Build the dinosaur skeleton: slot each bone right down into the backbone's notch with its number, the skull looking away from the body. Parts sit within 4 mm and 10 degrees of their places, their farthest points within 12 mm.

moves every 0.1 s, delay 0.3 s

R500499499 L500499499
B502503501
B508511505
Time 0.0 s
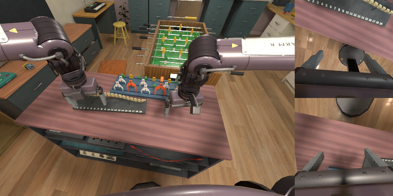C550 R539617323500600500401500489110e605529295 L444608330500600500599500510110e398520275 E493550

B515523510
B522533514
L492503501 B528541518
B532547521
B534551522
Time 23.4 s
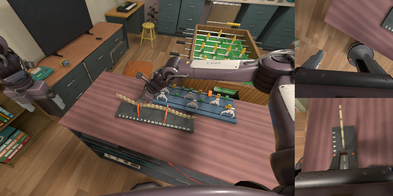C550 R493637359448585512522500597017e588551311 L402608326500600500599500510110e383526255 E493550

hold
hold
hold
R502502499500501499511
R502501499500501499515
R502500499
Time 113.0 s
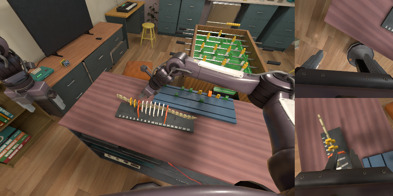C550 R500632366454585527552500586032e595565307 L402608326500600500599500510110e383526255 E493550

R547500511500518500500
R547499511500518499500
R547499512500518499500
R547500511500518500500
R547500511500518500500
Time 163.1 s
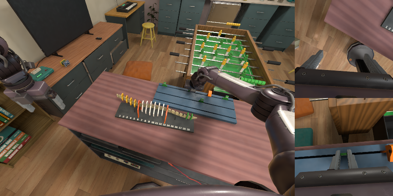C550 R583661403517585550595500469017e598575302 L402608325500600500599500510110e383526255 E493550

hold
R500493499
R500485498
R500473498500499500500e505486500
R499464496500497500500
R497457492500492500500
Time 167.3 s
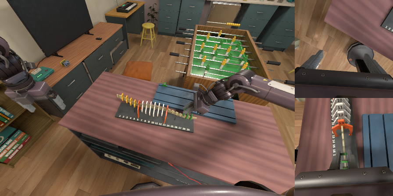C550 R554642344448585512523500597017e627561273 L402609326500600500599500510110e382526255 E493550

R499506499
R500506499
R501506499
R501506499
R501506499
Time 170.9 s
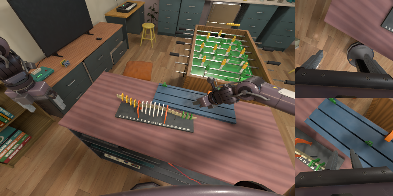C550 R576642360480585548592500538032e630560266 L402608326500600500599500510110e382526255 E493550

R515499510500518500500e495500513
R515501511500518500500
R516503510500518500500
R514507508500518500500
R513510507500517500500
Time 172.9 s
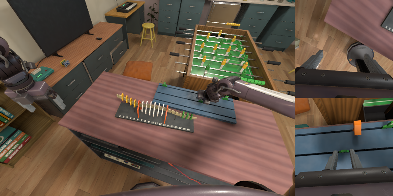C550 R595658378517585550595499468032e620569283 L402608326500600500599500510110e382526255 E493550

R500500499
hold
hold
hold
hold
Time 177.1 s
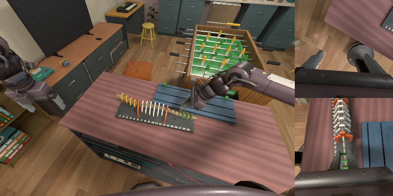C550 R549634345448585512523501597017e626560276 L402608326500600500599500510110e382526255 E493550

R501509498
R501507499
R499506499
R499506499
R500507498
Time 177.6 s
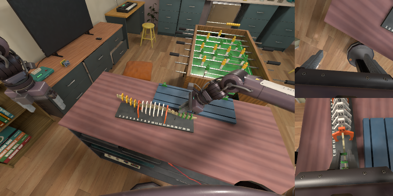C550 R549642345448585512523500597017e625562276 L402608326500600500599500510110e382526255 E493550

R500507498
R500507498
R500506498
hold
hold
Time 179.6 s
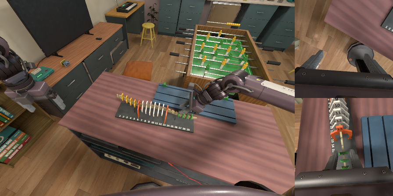C550 R550641346449585514528501596032e626562275 L402608326500600500599500510110e382526255 E493550

R535500512500518500500
R536500513501518500500
R536499512500518500500
R535499512500518500500
R535499512500518500500
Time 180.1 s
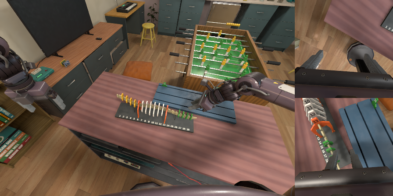C550 R567641352457585530557500582032e629560267 L402608326500600500599500510110e382526255 E493550

R535499512500518499500
R535499512501517499500
R536499512501517500500
R536499512500518500500
R535499512500518500500
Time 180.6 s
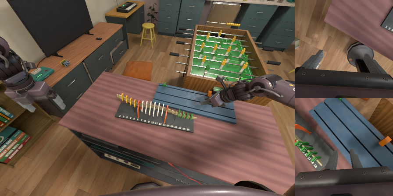C550 R587641359469585543582500557032e631559262 L402608326500600500599500510110e382526255 E493550

R534499512500518500500
R534499512500518499500
R535499511500518499500
R535500511500518500500
R535503512500518500500e496502514
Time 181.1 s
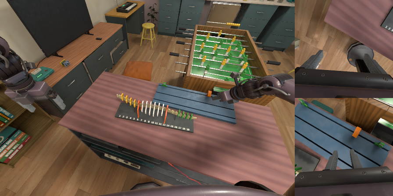C550 R607641367485585551596501527032e631559261 L402608326500600500599500510110e382526255 E493550

R535506512500517499500e495501514
R532509511501517499500
R527513508500517499500
R519511505500514500500
R511506503501510500500
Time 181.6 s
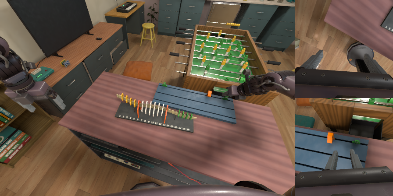C550 R627642374504585552600500493032e630559266 L402608326500600500599500510110e382526255 E493550

R505502500501505499500
hold
R499498498500500500500
hold
R499500500
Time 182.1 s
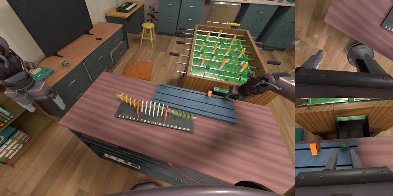C550 R636647377516585551596500471032e628562270 L402608326500600500599500510110e382526255 E493550

R500506504
R501512507
R503519511
R503523513
R503520512
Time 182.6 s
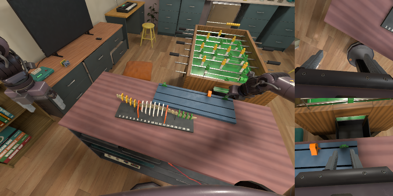C550 R636649378516585550596500471032e627562272 L402608326500600500599500510110e382526255 E493550

R503515508500500500468
R501509504
R500504501
R500500500
hold
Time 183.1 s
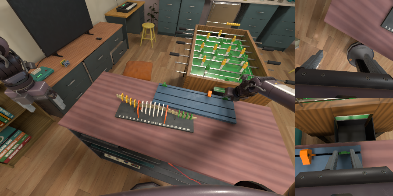C550 R638660384515585550596500471032e621568280 L402608326500600500599500510110e382526255 E493550

hold
hold
hold
hold
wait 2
R498498498
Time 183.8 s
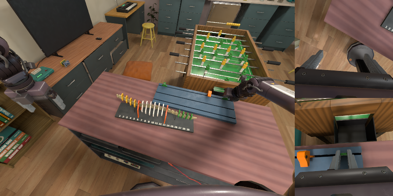C550 R638661385515585550596500471017e620569282 L402608326500600500599500510110e382526255 E493550

hold
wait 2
R499493499
R499485499
R499472498500499500500
R496463497500497500500
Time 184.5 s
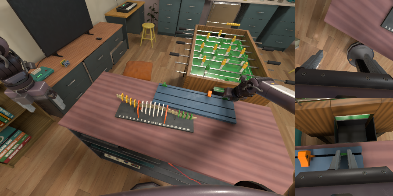C550 R638661385516585550596500471017e621569281 L402608326500600500599500510110e382526255 E493550

R489457494500492500500
R480456491500487500500
R471459488500484500500
R464464485500482500500
R460475483500481500500
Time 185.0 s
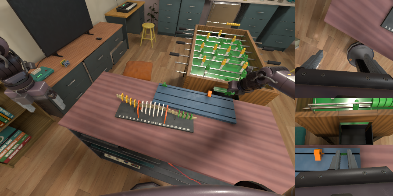C550 R635643383511585552598500479017e625563276 L402608326500600500599500510110e382526255 E493550

R459486483500481501500
R459494483499481501500
R459498483499482500500
R459500483500482500500
R459500482500481500500
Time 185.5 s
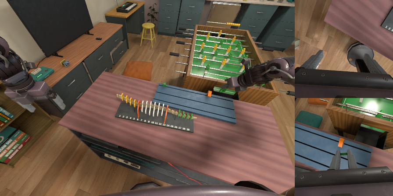C550 R615629376493585552599500513017e630558266 L402608326500600500599500510110e382526255 E493550

R460499482500481500500
R459499482500481501500
R459499483500482501500
R459499483500482500500
R459499482500481500500e498498510
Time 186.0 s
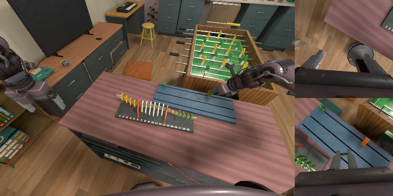C550 R592629367475585546588500548017e631557263 L402608326500600500599500510110e382526255 E493550

R459499482500481500500
R460498483500481500500
R460500482499482500500
R460500482500482501500
R460500482500481501500
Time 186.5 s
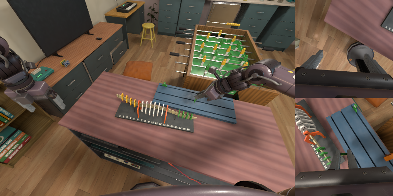C550 R569628358461585535566500575017e630557266 L402608326500600500599500510110e382526255 E493550

R463499483500481500500
R468499485500482500500
R477499490500486500500
R486499493500490500500
R494499496500495500500
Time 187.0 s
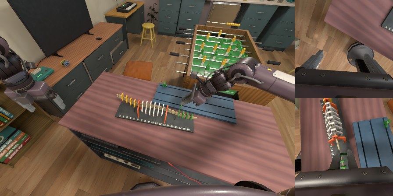C550 R548629349451585518535500594017e626558275 L402608326500600500599500510110e382526255 E493550

hold
hold
R501499499
hold
R501500499
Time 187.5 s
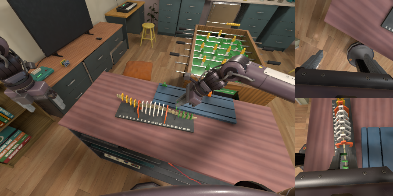C550 R543629347449585512523500597017e624559279 L402608326500600500599500510110e382526255 E493550

R501500499
R501500499
R501499499
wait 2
R500506499
R500513499
R500517498
R500516499
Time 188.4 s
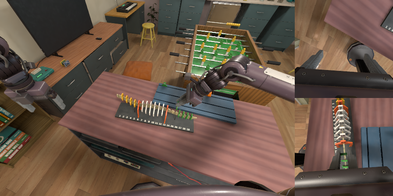C550 R543629347449585512523500597017e624559279 L402608326500600500599500510110e382526255 E493550

R500515499
R500512499
R500509498
R500506498
R499506499
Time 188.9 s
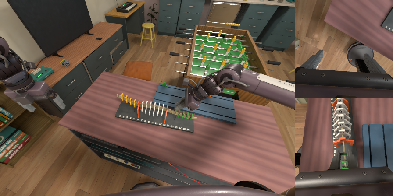C550 R543637347449585512523500597017e623561280 L402608326500600500599500510110e382526255 E493550

R499506499
R500506499
R501506499
R501507499
R501506498
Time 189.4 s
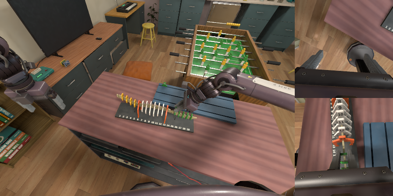C550 R543641347449585512523500597017e623562281 L402608326500600500599500510110e382526255 E493550

hold
hold
R500501499500499500511
R500500499500499500515
hold
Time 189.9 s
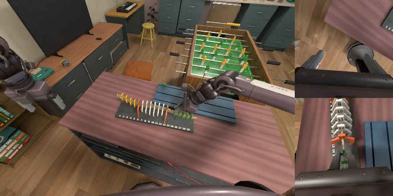C550 R543644347449585512523500597017e623563281 L402608326500600500599500510110e383526255 E493550

hold
hold
hold
hold
hold
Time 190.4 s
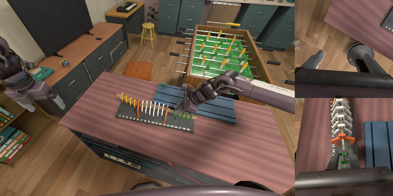C550 R543644347448585512522500597032e622563281 L402608326500600500599500510110e382526255 E493550

R501494499
R501488499
R500479499
R500471499e501489500
R500464499
R500461499
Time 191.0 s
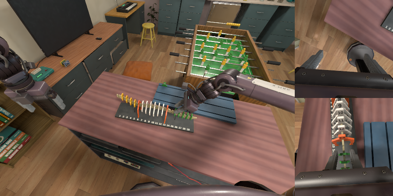C550 R543641347448585512522500597032e623563280 L402608326500600500599500510110e382526255 E493550

R500463499
R500468499
R500478498
R500487498
R500493499
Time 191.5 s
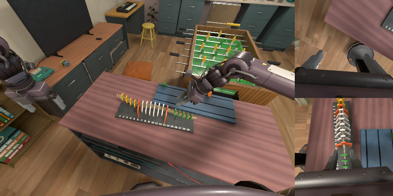C550 R543623347449585512523500597032e624557279 L402609326500600500599500510110e382526255 E493550

hold
hold
hold
hold
hold
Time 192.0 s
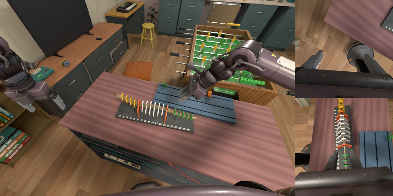C550 R543616347449585512522500597032e624556279 L402609326500600500599500510110e382526255 E493550

R500500498
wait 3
B501504505
B505514519
B510528536
B513540550
B514545557
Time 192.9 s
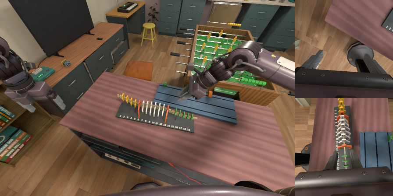C550 R542617347448585512522500597032e624556278 L401608326500600500599500510110e382527256 E493550

B514544555
B512535544
B507522528
hold
hold
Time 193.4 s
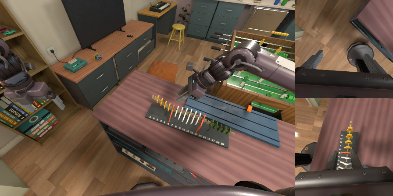C550 R543616346449585511522500598032e630556275 L402610325501600499599499510110e388527255 E494550

hold
hold
hold
R492499500500500499500
hold
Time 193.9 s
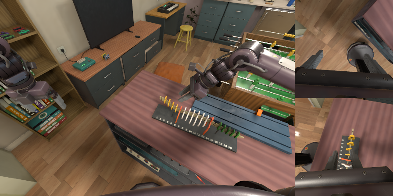C550 R543617347448585512523500597032e622556279 L402607326499600500599501510110e380526256 E493550

hold
hold
R503499499
E496500
R499500499 E476501
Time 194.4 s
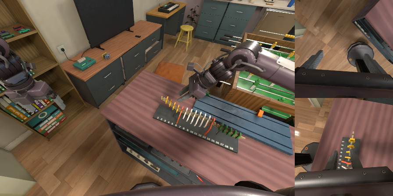C550 R543617347449585512523500597032e625556279 L402609326500600500599500510110e383527255 E494550

E445502
E412504
E389504
E383505
E396504
